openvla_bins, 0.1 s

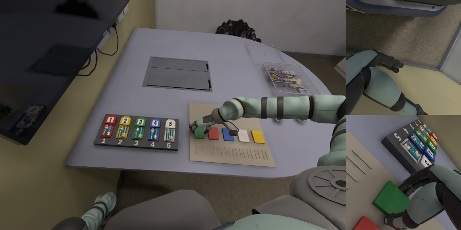R 122 78 637, -7 58 81, -100 -10 -2, 42, tips 12 10 104, 18 64 105, 4 65 105. L -342 598 608, -35 78 -52, -16 -59 -79, 81, tips 13 10 103, 18 -89 104, 3 -90 105. Base. Head -17 46. Camera 1327, 5 -58 -81

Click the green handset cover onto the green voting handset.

128 128 128 128 128 128 81 128 130 127 127 126 127 128 127 127 128 128 128 128 128 128 255 128 128 128 128 128 128 128 128 128 128 128 128 128 128
